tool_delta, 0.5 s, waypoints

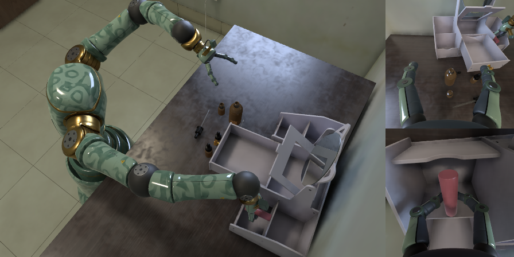R 125 834 190, 26 95 -14, 47 0 88, 12, tips 0 -11 96, 0 12 96. L 53 698 574, 71 43 -56, -62 0 -79, 83, tips 0 49 96, 0 -49 96. Camera 918, -6 87 48, 100 6 0

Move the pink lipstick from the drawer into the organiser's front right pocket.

R512499538501505500488t500516491i500478488 L501500500499500500500t500501500i500500500
